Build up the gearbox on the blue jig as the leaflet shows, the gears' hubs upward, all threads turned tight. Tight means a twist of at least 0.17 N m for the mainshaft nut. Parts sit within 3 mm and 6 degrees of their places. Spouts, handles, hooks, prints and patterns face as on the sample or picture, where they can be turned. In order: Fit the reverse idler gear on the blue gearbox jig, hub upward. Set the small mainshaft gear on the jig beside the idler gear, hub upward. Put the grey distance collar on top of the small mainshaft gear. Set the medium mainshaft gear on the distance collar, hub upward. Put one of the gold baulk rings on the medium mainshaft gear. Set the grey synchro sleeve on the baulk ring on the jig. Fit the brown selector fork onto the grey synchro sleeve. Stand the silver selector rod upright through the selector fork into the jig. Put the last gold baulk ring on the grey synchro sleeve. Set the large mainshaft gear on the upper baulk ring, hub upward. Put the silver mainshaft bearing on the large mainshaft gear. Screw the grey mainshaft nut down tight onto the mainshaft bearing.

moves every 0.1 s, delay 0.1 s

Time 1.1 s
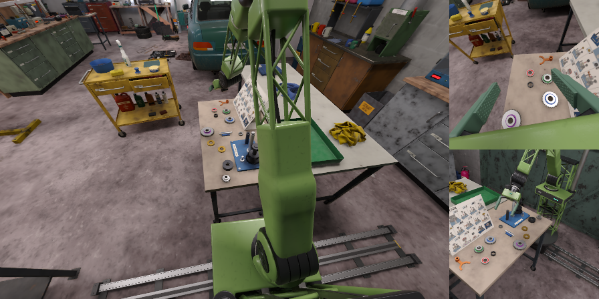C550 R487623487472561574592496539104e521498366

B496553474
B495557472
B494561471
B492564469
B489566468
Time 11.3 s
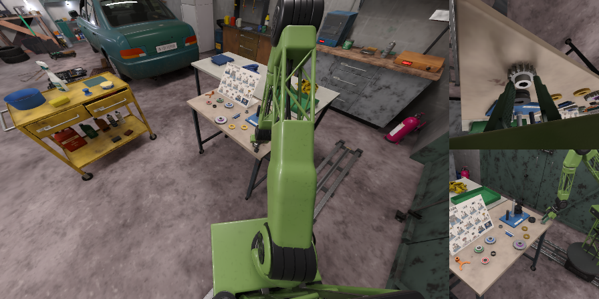C550 R554696429503587550400500506032e552526397

hold
hold
hold
hold
hold
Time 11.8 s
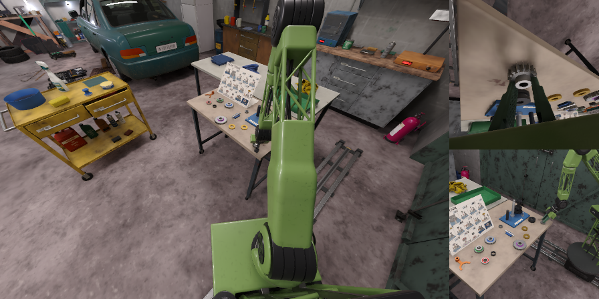C550 R554696429503587550400500506026e552526397

R500495500
R500489501
R502480503500501500500
R504476506
R510477516500502499500
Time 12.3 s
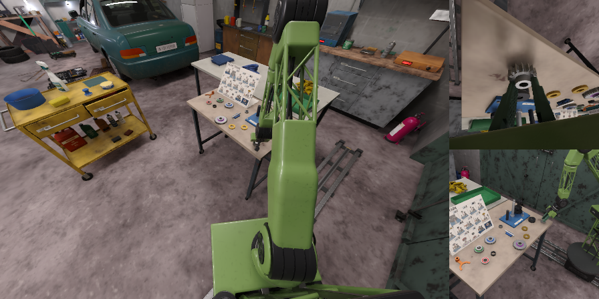C550 R554691430503587550400500507026e552519391

R516482526500504498500
R521485534500505498500
R523485538500505499500
R524487541500505500500
R524489541500506500500
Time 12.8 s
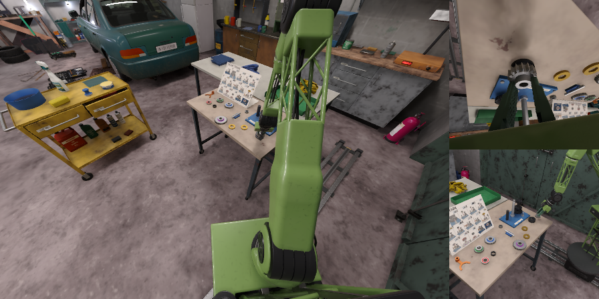C550 R564681446509587548401502514026e556514387

R525492541501506500500
R524495541501505501500
R521498537501504501500
R518499531501504501500
R512500522501503500500
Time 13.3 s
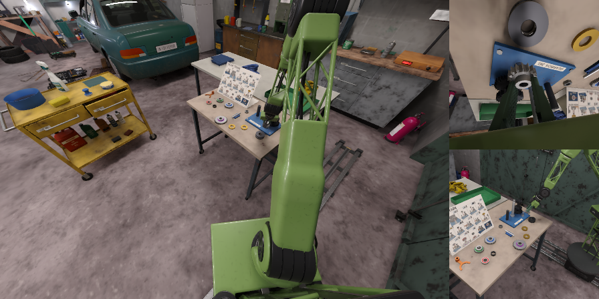C550 R575679466512587548403501523026e561518389

R508501513501502500500
R503500506
hold
hold
hold
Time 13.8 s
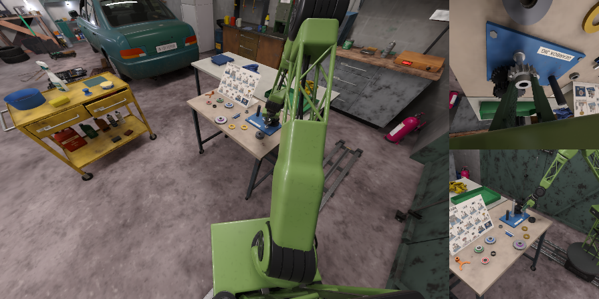C550 R579679473513587548403500526026e563521392

R501501499500502500500
R501503499499504500500
R501505500499505501500
R500506500500505501500
R500508499500503500500
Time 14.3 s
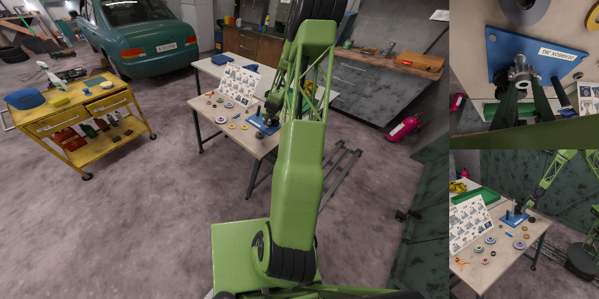C550 R580681472515587547405500531026e563521393

R500510500
R500511500
R500510500
R500509500
R500508500
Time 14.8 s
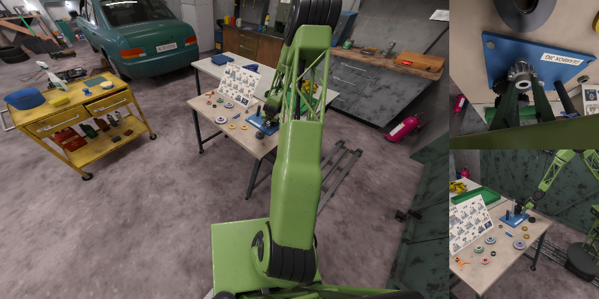C550 R580687472516587546406500533026e563526397

R500507500
R500506500
R500504500
hold
hold
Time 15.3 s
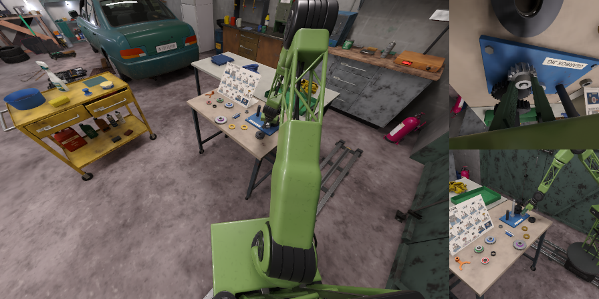C550 R580689472516587546406500533026e563528398

R500501500500500500510
R500501500500500500507
hold
hold
R499497498
R498492496
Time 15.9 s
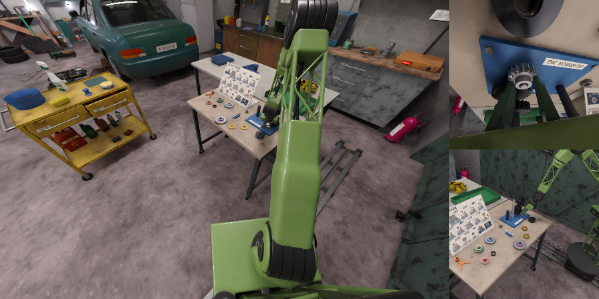C550 R580690472516587546406500533033e563528398

R496485494
R492479492
R486479499501498500500
R479487512502496500500
R473496526502494501500
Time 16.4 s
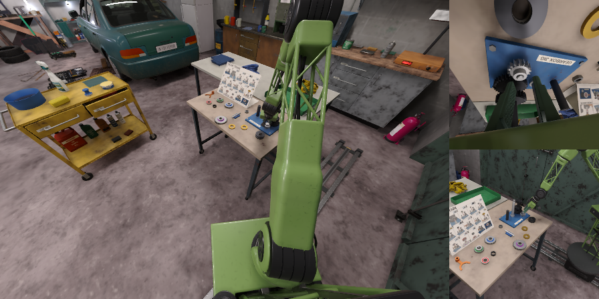C550 R575681471515587548405499531033e559521393

R466500536502493501500
R463501540502493501518
R461503542503493501500
R462502542503492501500
R461501542503492500500
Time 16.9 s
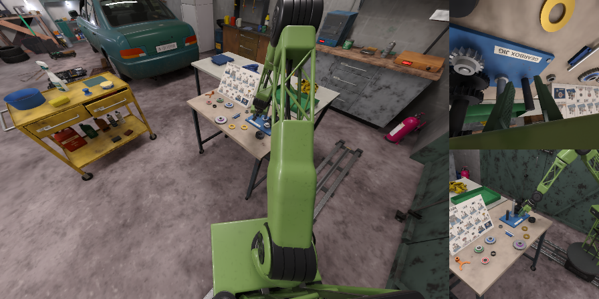C550 R556681491507585553402497519049e548529400

R461502542503493500500
R461501542503493501500
R462502541502493501500
R462501542503493500500
R461502542503494500500
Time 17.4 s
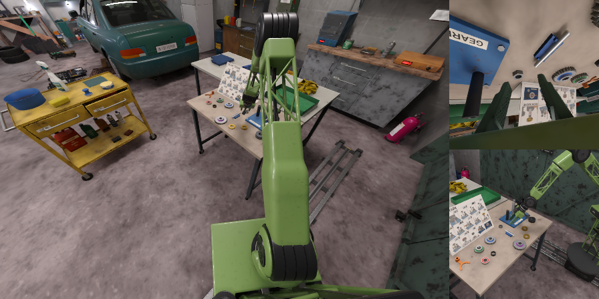C550 R535682513499583556400496505051e537540408

R461501542503494500500
R463501540502494500500
R465501536502495500500
R467501535502495499500
R466501537503495499500
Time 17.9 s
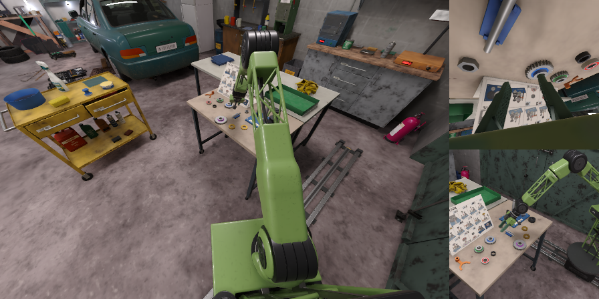C550 R518683532493581559400495495051e529550414

R463502540503495499500
R461502540503495499500
R463502540503496499500
R466502537503496499500
R470502533503496499500
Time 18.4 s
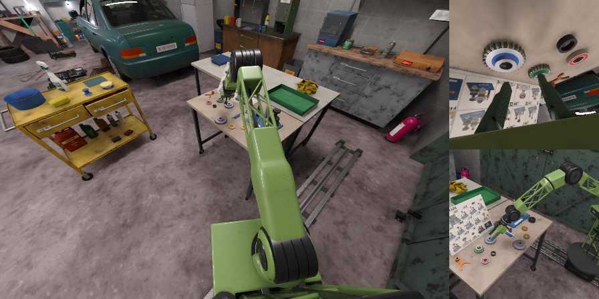C550 R496684555490578562401499485051e517572422

R478501524
R486500515
R495499507501499500500
R499500502
hold
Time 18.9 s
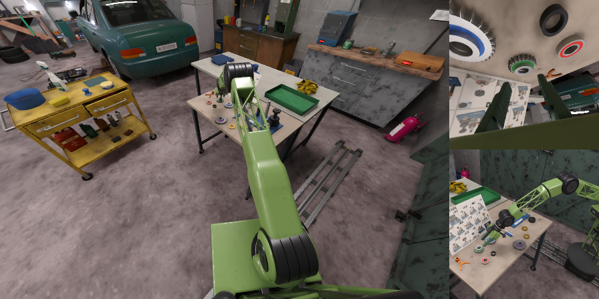C550 R488684564488577563402500482051e514580425

hold
R500503503
R499508507
R498515511
R498517514
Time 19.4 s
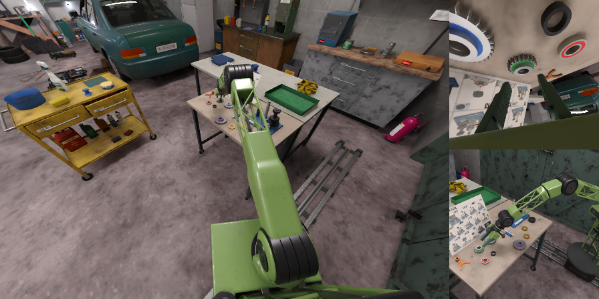C550 R487686566488577563402500481051e514583426

R498517514
R498515512
R498510508
R499506506
R500504503
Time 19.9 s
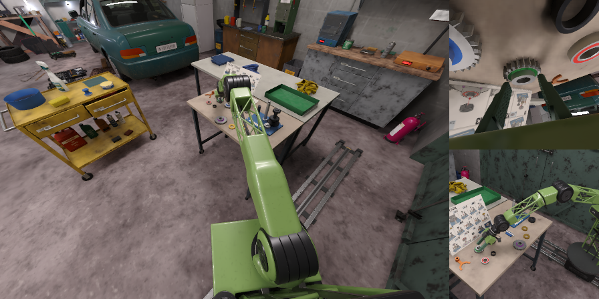C550 R486694572488577563402500481051e513596429

hold
hold
R500499500500501500480
hold
R499500500
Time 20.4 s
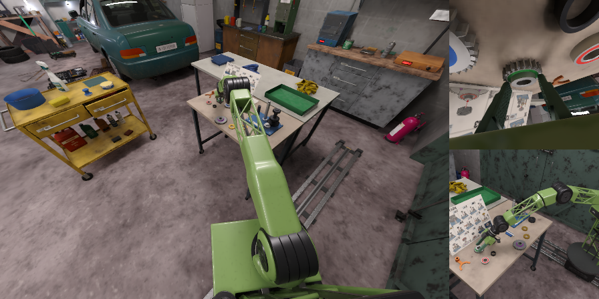C550 R486695573489577563402500482048e513598430

hold
hold
hold
hold
hold
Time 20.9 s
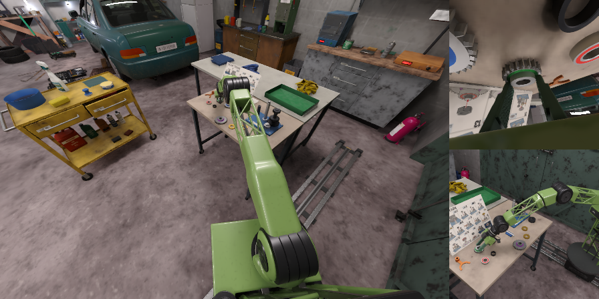C550 R486695573489577563402500482043e513598430

R500495500
R501488499
R504477497499501500500
R509471492498503500500
R520471484495507500500
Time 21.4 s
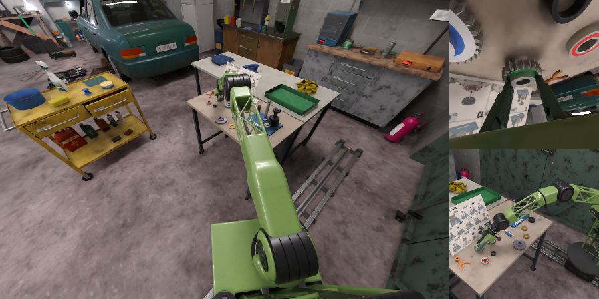C550 R487689572489578562401500483042e513594429

R530474476492510500500
R536475471491513499500
R537477468492515499500
R538476467493515498500
R540476467494515498500
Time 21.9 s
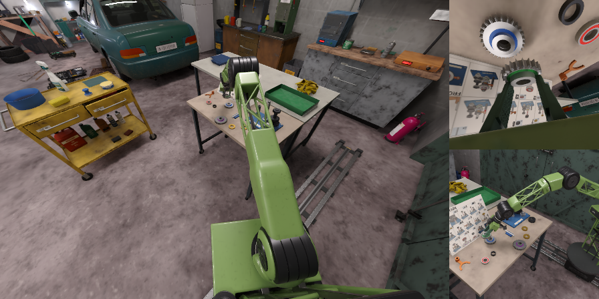C550 R506675556504586551400500508042e519569421

R540475468495516498500
R539475469497516497500
R538475469498516497500
R538475469499516497500
R539474468500515497500
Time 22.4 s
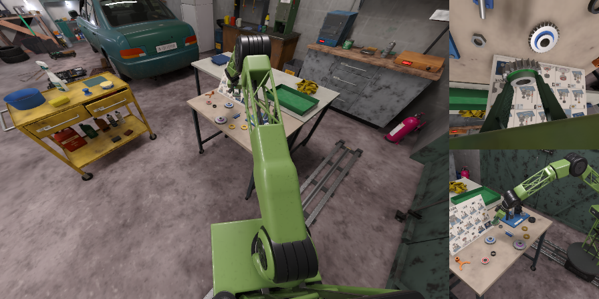C550 R526663541520588544406505533042e525553414

R539474469502515497500
R539474469503515497500
R539475469503515497500
R540478468504514497500
R541481468504514498500
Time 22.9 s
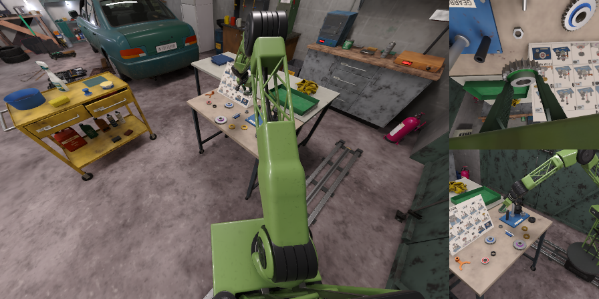C550 R547650524536584540419507558042e531535404

R541485467505514498500
R541490467505514498500
R542496466505513498500
R542499466504512499500
R538502468504511499500
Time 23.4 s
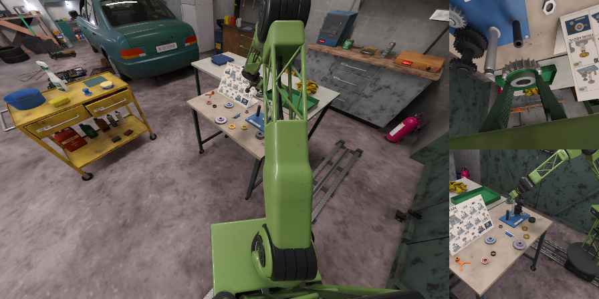C550 R569645507548579537436503576042e540522395

R532502473504510499500
R522502481503507499500
R514501488501504499500
R506499494500502499500
hold
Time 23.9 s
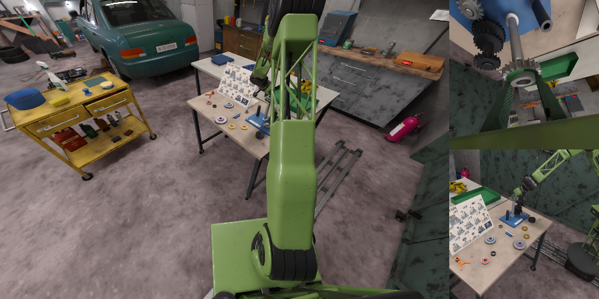C550 R583646496554577534446500584042e546518391

hold
R500499500
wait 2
R500503500
R500507500501501500500
R500510500
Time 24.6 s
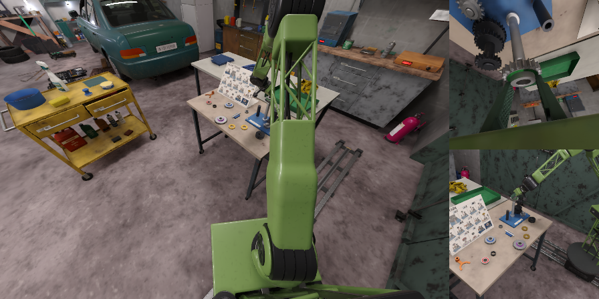C550 R583647496555577534447500585042e546518391

R500510499500500500500
R500512499
R500514500
R500518500
R500522500
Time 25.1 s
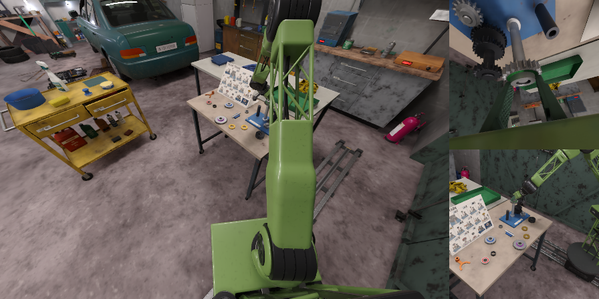C550 R583655496555577534447500585042e547522394

R500526500
R500531500
R500527500
R500526500
R501527500
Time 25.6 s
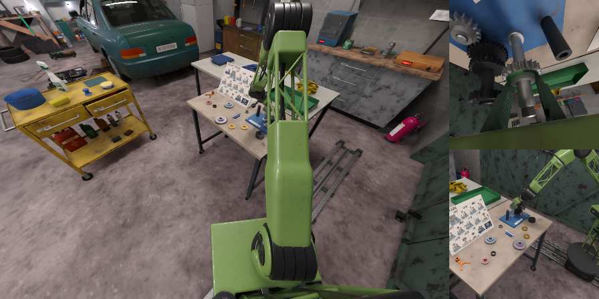C550 R583671496555577534447500585041e547532402

R501526500
R500525500
R500523500
R500517500
R501511500
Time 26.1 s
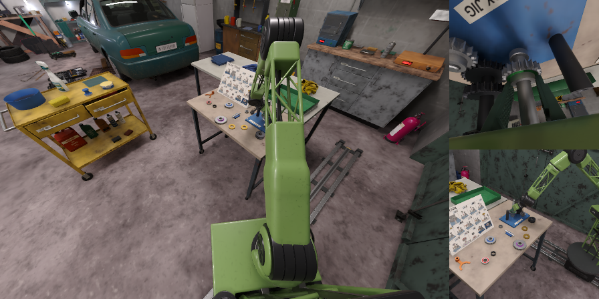C550 R583683496555577534447500585041e547539407

R501507500
R501510500
R500513500
R500515500
R501514500
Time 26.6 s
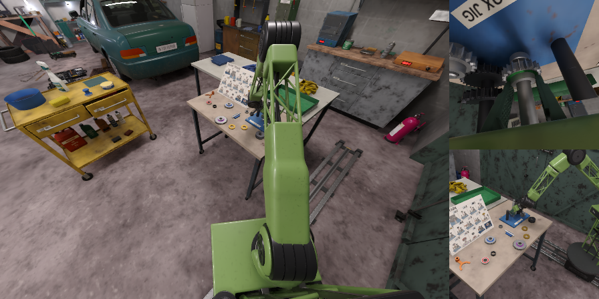C550 R583685496556575535447500585041e546542410

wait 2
R502510500
R501506500
R501502500499499502500
R501499500
R501499500499498501500
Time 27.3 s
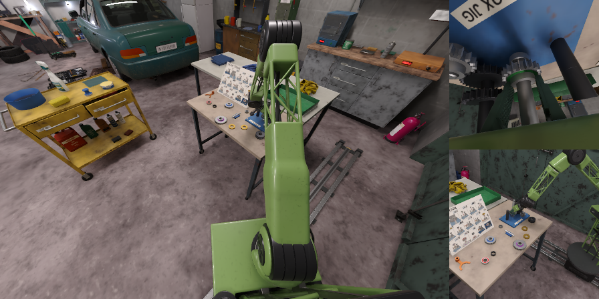C550 R583684496555576535446500584041e547540408

R501500500499497500500
R501502500500497500500
R501504500
R501504500
hold
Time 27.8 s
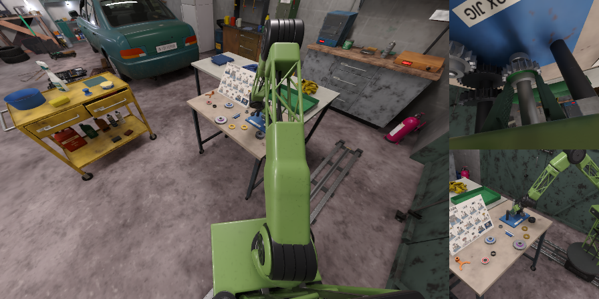C550 R583685496553576538443499582041e548540408

hold
R501501500
R501498500499502500500
R501498500499505500500
R501498499499507500500
R501500500500506500500
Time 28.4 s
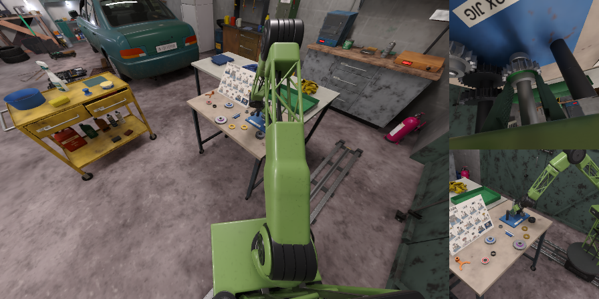C550 R583684496554577534447500585041e547541408

R501501500500504500500
R501502500500502499500
R501503500
R501503500
hold
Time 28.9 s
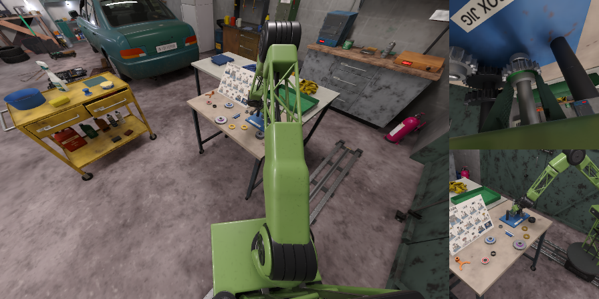C550 R583685496556577531452500588041e546542409

hold
R501500500500498500500
R501498500500497500500
R501497501500494500500
R500498501500491500500
R500499501500491500500
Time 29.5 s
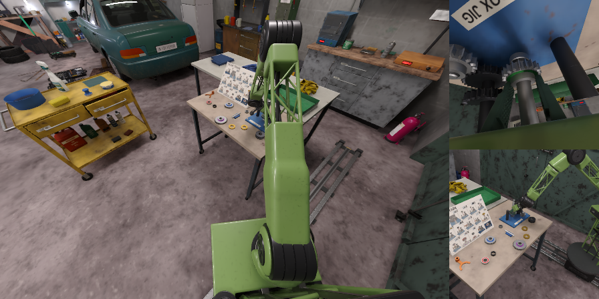C550 R583684496554577534446500584041e548540408

R501500500500494499500
R501502500500497499500
R501504500
hold
hold
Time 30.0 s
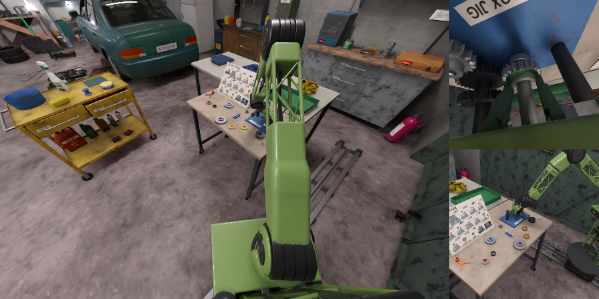C550 R583686496551577539439499580041e548540408

hold
R501502500
R501504500
R501506500
R501506500
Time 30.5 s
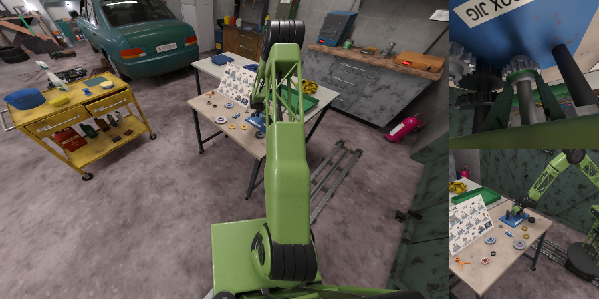C550 R583687496551577539439499579041e548541409

hold
hold
hold
R500499500500500500500
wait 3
R500500500500500500510
R500500500500500500508
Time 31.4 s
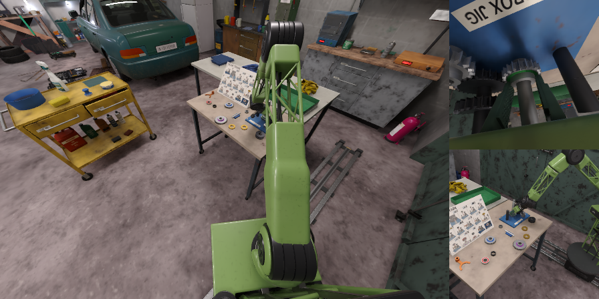C550 R583688496550577539439500579041e548542409

hold
hold
R499498499
R497494497500501500500
R492489495
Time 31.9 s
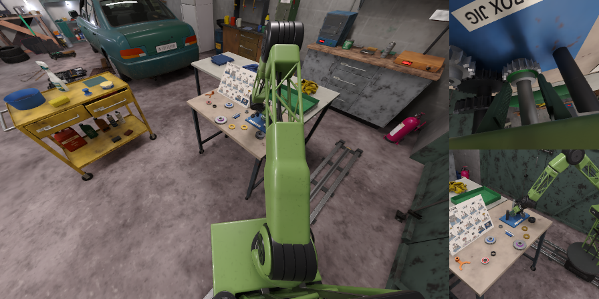C550 R582688496550577539439500579050e548542409

R483483493499499500500
R473482496497496501500
R464489505495492502500
R458500515493489503500
R452505522493486503500
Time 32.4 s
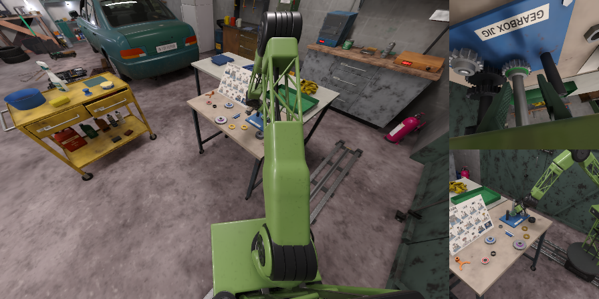C550 R571681495547579539435502576050e542535405

R448505524493484503494
R448506525494483503500
R448506526495483504500
R448505525496482504500
R448506525498482503500
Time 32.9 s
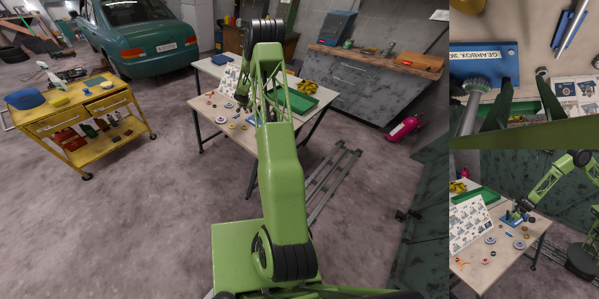C550 R541684509529587540414505551044e529542409

R448506525499482503500
R448505525500481503500
R448504526501481502500
R448505526502481502500
R448505526504482503500
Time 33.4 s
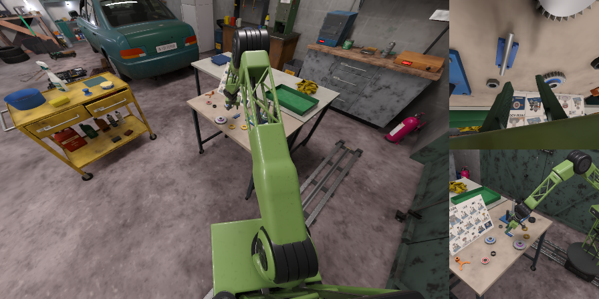C550 R512687522511588546402502519044e518551412

R449504525506482503500
R450503525507482502500
R454502524508484501500
R458502522509486501500
R464502519509488501500
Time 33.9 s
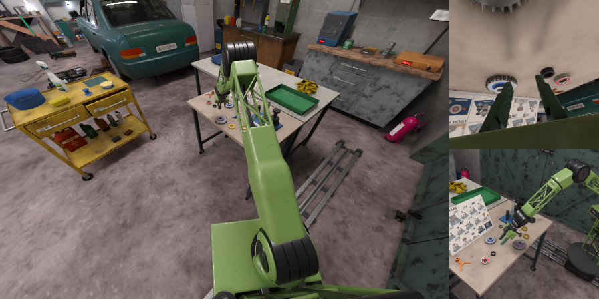C550 R488688534493583555401499490044e511559415

R476502513508492500500
R486501507505495500500
R493499503
hold
hold
